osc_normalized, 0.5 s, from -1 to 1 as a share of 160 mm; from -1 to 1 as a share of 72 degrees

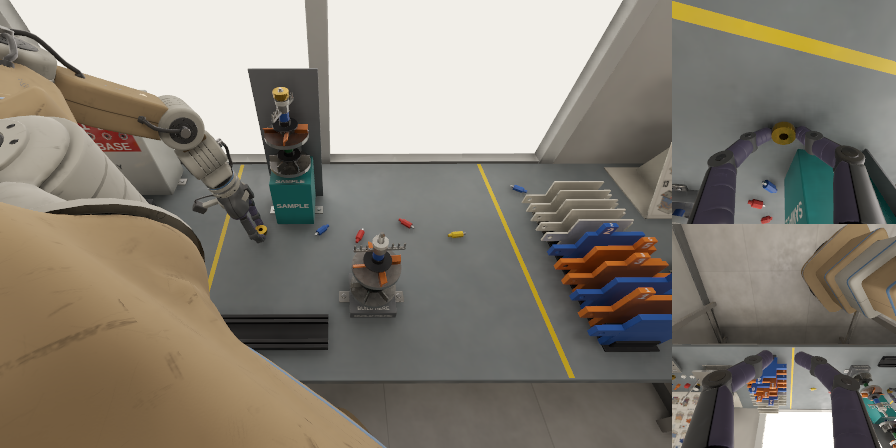R 352 -297 312, 18 18 -97, -71 70 0, 24, tips 0 -21 146, 0 20 147. L 256 535 17, 23 -12 -97, 46 89 0, 25, tips 0 21 146, 0 -21 147. Base. Head 48 50. Camera 68 58 609, 43 48 -77, 74 -67 0

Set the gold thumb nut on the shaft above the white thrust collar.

[0.003, 0.001, -0.001, 0.000, 0.000, 0.000, 0.61, 0.000, 0.000, 0.000, 0.000, 0.000, 0.000, -0.032, -0.010, 0.081, -0.001, 0.001, -0.014, 0.89, 0.000, -0.085, -0.045, 0.000, 0.130, -0.062, 0.000, 0.000, 0.000, 0.000, 0.000]
